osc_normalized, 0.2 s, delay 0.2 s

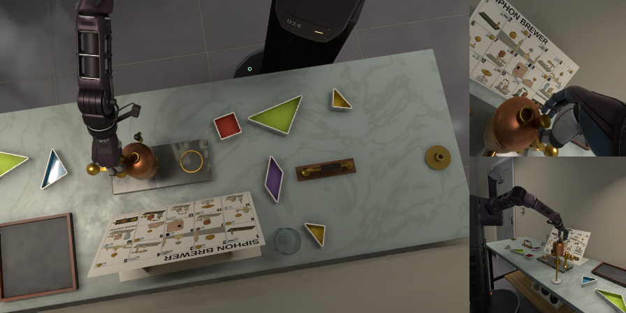R 568 -323 224, 0 0 -100, 94 34 0, 23, tips 9 21 103, 20 56 105, 4 56 104, -8 36 47, -19 34 43. Base. Camera 632 10 1266, -16 -6 -98, -36 93 0

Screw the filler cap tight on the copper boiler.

[0.003, -0.007, 0.001, -0.001, -0.005, 0.515, 0.45, 0.000, 0.000, 0.000, 0.000, 0.000, 0.000, 0.000, 0.000, 0.000, 0.000, 0.000, 0.000, 0.000, 0.000, 0.000, 0.000, 0.000, 0.000]
